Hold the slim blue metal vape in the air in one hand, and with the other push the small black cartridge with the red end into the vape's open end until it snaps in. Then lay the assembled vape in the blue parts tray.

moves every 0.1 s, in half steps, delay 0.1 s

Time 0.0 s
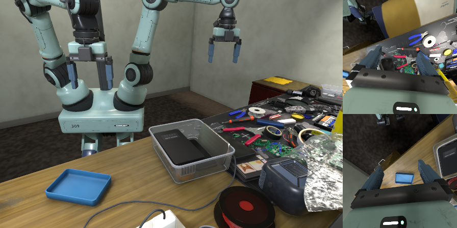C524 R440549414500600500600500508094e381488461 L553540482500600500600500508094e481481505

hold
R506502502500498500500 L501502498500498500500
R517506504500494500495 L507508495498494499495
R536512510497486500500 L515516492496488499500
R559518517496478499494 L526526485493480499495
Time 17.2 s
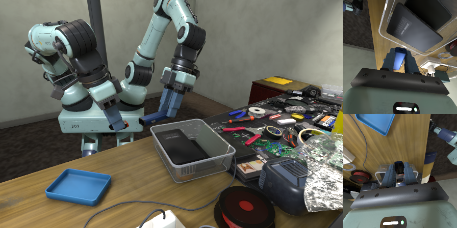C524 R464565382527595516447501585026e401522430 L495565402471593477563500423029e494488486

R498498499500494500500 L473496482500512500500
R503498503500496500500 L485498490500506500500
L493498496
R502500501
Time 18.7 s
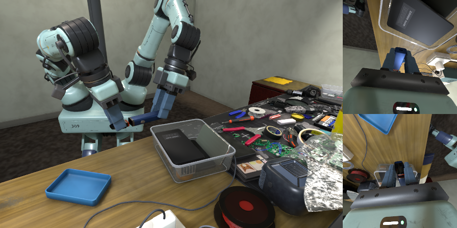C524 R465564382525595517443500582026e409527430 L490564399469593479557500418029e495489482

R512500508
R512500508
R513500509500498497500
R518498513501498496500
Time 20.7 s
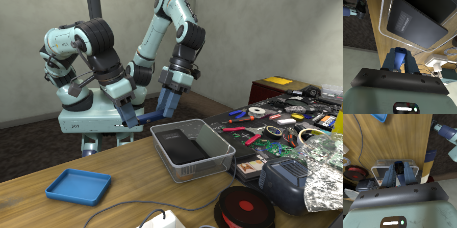C524 R472564386526595517445500584026e410526432 L494564401470593479557501418029e495489483

R523498520507494492500 L469500484495502506500
R512498513505494494500
R502498507504494495500 L471500485496502505500
R496498502503496497500 L474500488497502503500
R490500496501496498500 L479500490497502500500
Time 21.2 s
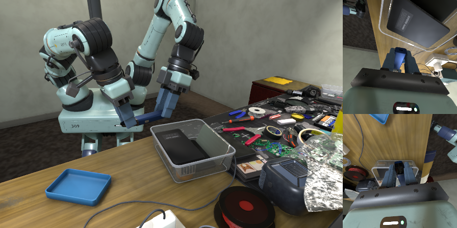C524 R471564385525595517444500583026e410526432 L492564400469593479558501418029e495489483

R485500493500496500513 L485500493498502499500
R488500495
R496500499503498500516
R509500508504500495500
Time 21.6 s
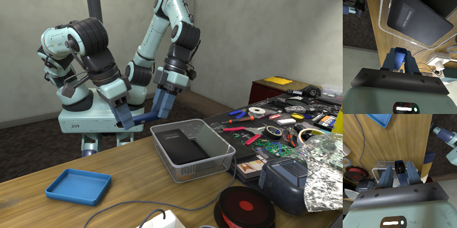C524 R469564384525595517443500582042e409526431 L490564399470593479557500418029e494489482

R528500519509500489500 L500500500
R546498535513500482500
R561498542515500476500
R564498545515500476500
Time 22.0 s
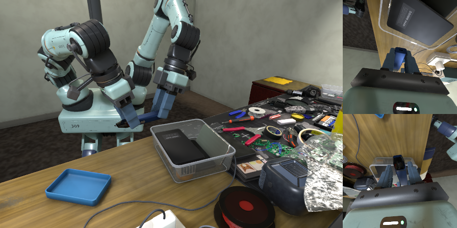C524 R474564387531593522443500582042e409527431 L490564399470593479557500418029e494489482

R557498541514500481497
R542498531
R528500519
hold
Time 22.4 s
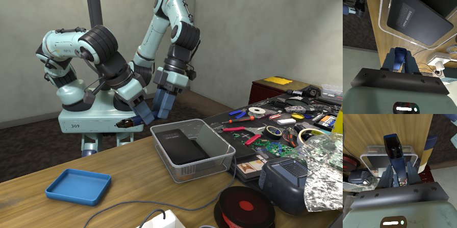C524 R482564394540587528443500582039e408526431 L490564399470593479557500418029e494489482

hold
hold
R500500500500500500461
hold
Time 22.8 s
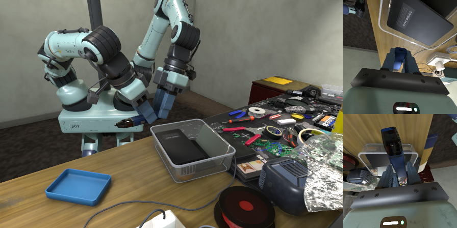C524 R484564394540587528443500582038e409527431 L490564399470593479557500418029e494489482

hold
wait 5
L500500500500500500520
hold
hold
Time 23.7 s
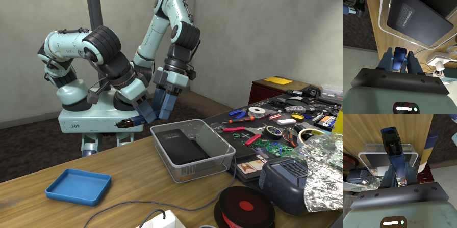C524 R484564394540587528443500582029e409527431 L490564399470593479557500418049e494489482

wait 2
R498500499
R493500496 L503496503
R485500490 L508490507
R473498479500504500500 L518482513500500500504
R461498472500512500500 L528474519
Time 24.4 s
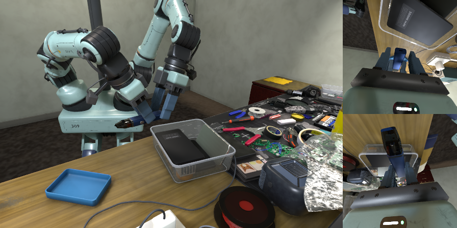C524 R483564394540587528443500582029e408526431 L491563399470593479557500418049e494489483

R452498464499520502500 L540468527500500500503
R446500456497530503500 L548462533
R443500453497536503500 L551462536500500500504
R441502449499542504500 L548464533
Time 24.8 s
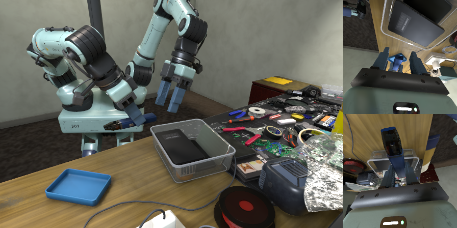C524 R476564388542587524451500587029e401524429 L496559403470593479557500418056e494488486

R441500449499544504500 L542472528
R441500449498546506500 L530480521
R440500450499546507500 L519488514
R440500450499546507500
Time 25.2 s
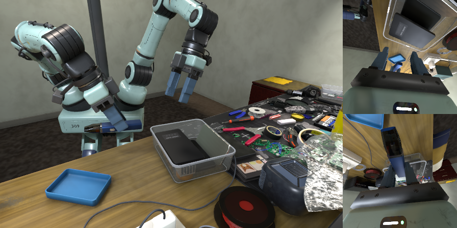C524 R466564380544589513473500596029e392518429 L503554408470593479557500418060e493487489

R440502450500544506500e459484504
R440502450499544504500e462486504
R441506452500546506500
R447512457500546506500
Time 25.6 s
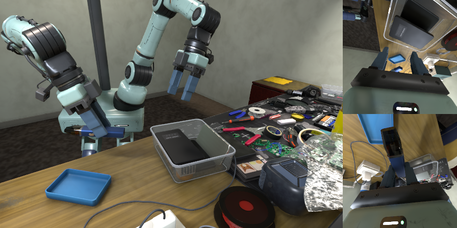C524 R457564372543590501499499600029e385515430 L504553409470593479557500418060e493486489

R456522465500546506500
R465534470500544506500
R471546475502544504500
R477554480502546504500
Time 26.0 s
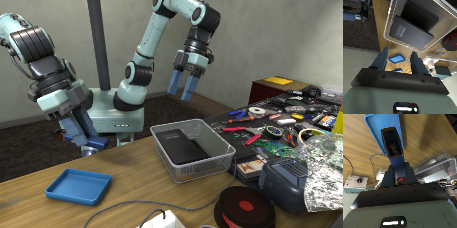C524 R449567366539592491524499597029e381513431 L504553409470593479557500418060e493487489

R482558484502546504500
R482560487503546505500
R484558488503542505500
R484552488503538505500
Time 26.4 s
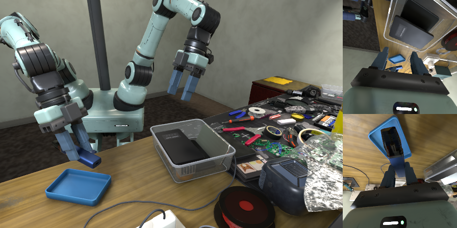C524 R445576363533593482548499587029e381512432 L504553409470593479557500418060e493487489

R488542490502532504500
R491530492500524503500
R494518495502516501500
hold
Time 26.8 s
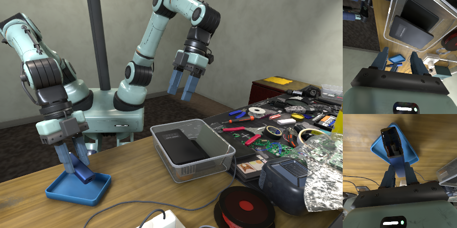C524 R443584361527594478565499576029e383512432 L504553409470593479557500418060e493487489

R499504502
R500502500500500500500
hold
R500500500
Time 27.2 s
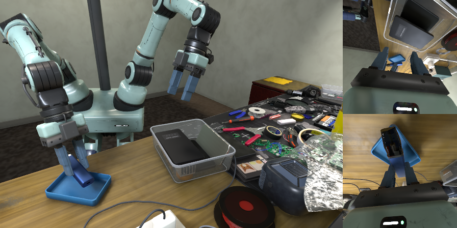C524 R443585361526594477567499574029e384512432 L504553409470593479557500418060e493487489

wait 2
R500506500
R500514500500502500500
R503526500
R504534498500504500500
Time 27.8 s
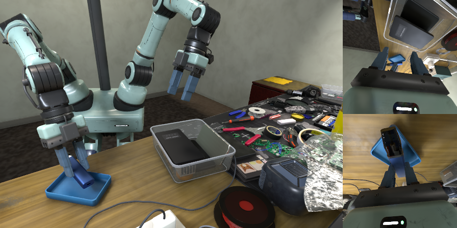C524 R443587361526594477567499574029e384512432 L504553409470593479557500418060e493487489

R505536497
R505534497
R504528495498500499500
R504520495
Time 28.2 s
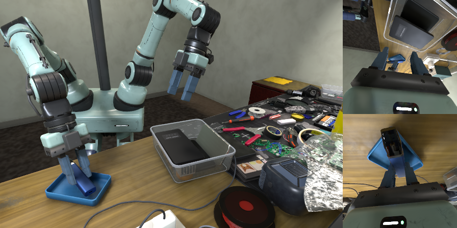C524 R444592360526594477568499573029e385514431 L504553409470593479557500418060e493487489

R503516497497500497500
R503512497497500497500
R501508498497500497500
R501504498497500497500
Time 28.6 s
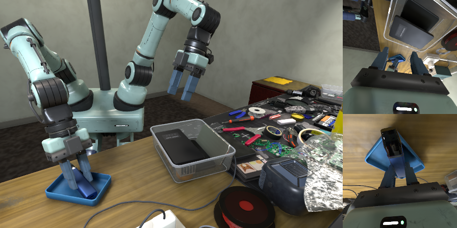C524 R444595360527593476568499573029e385515430 L504553409470593479557500418060e493487489

hold
hold
hold
hold
R500500500500500500510
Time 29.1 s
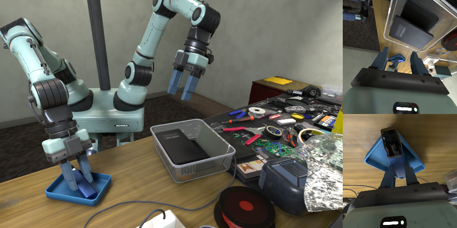C524 R444595359528593475568500573029e385515430 L504553409470593479557500418060e493487489

R500500500500500500505
hold
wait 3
R500498500
R500494500
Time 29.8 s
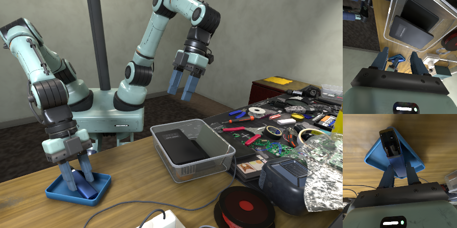C524 R444595359528593475568500573034e385515430 L504553409470593479557500418060e493487489

R500482500
R499466502
R499446502500500500503
R497426503
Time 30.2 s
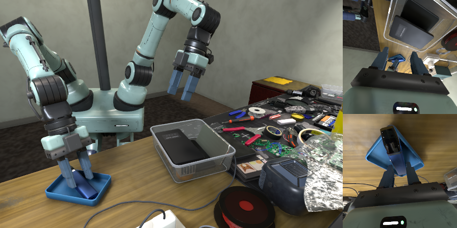C524 R444592360528593475568500573034e385514431 L504553409470593479557500418060e493487489

R497410503498500499504
R496398505
R495396506500500500504
R493402505
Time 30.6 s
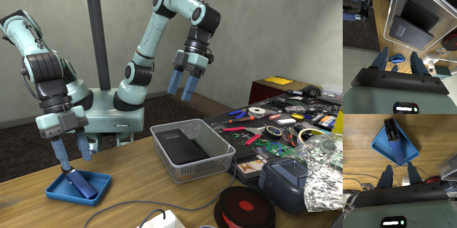C524 R444578360528592474568500573045e383510434 L504553409470593479557500418060e493487489

R496420505
R497442503
R499464502
R499482502
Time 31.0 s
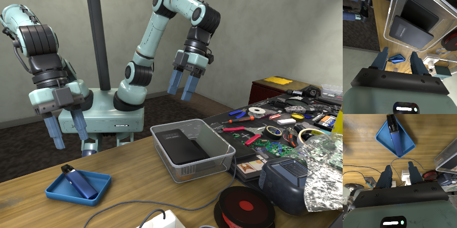C524 R443565361528593474568500573045e383507437 L504553409470593479557500418060e493487489

hold
hold
hold
hold
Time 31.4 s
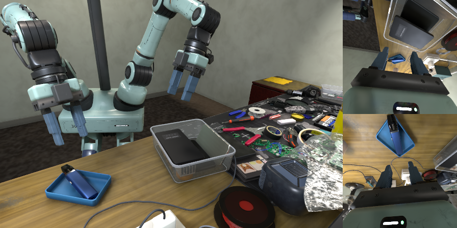C524 R443563361528593474568500573045e383506437 L504553409470593479557500418060e493487489

hold
hold
hold
hold
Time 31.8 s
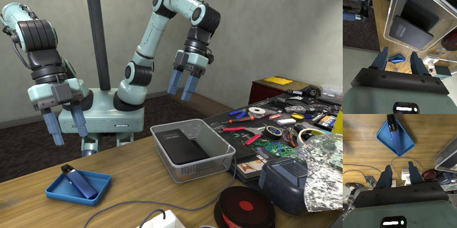C524 R443563361528593474568500573045e383506437 L504553409470593479557500418060e493487489

hold
hold
hold
hold
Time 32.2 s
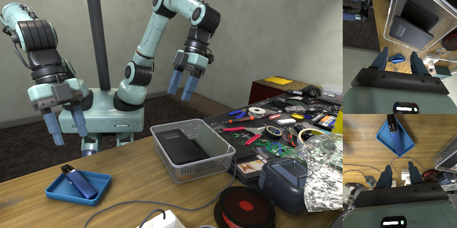C524 R443563361528593474568500573045e383506437 L504553409470593479557500418060e493487489

done
